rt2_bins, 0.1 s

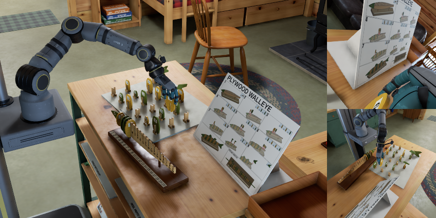R 560 -198 149, 12 4 -99, 31 -95 0, 30, tips 13 9 105, 12 66 105, 5 38 53. Base. Camera -118 -1549 1059, 36 76 -53, 90 -43 0

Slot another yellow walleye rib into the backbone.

0 121 127 132 129 128 143 208 128 128 128 128 128 128 128 128 128 128 128 128
